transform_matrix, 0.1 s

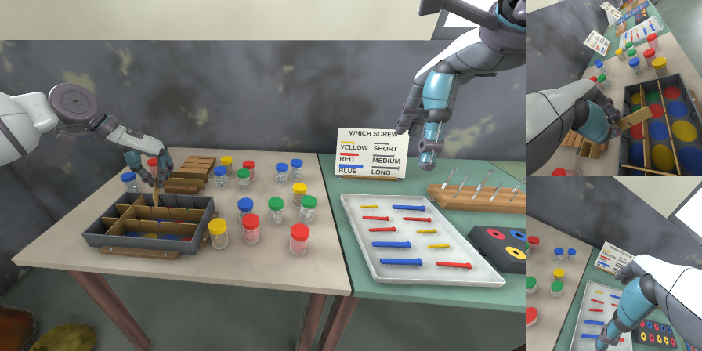R 670 -116 306, 0 0 -100, 100 0 0, 119, tips 21 -14 152, 30 130 154, 6 130 155. L 636 489 106, 0 0 -100, -64 76 0, 0, tips 21 -49 153, 34 -66 155, 9 -68 154. Camera 260 29 456, 79 27 -55, 32 -95 0
right matrix: 0.000 1.000 -0.001 0.670 1.000 0.000 0.001 -0.116 0.001 -0.001 -1.000 0.306; gripper: 0.119; thumb: 0.021 -0.014 0.152; index: 0.030 0.130 0.154; middle: 0.006 0.130 0.155
left matrix: -0.764 -0.645 0.002 0.636 -0.645 0.764 0.003 0.489 -0.004 0.001 -1.000 0.106; gripper: 0.000; thumb: 0.021 -0.049 0.153; index: 0.034 -0.066 0.155; middle: 0.009 -0.068 0.154

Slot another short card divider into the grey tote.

right matrix: 0.001 1.000 0.000 0.670 1.000 -0.001 0.000 -0.116 0.000 0.000 -1.000 0.306
left matrix: -0.856 -0.518 -0.006 0.610 -0.518 0.856 0.002 0.486 0.005 0.005 -1.000 0.106; thumb: 0.023 -0.063 0.149; index: 0.032 -0.058 0.152; middle: 0.008 -0.062 0.151
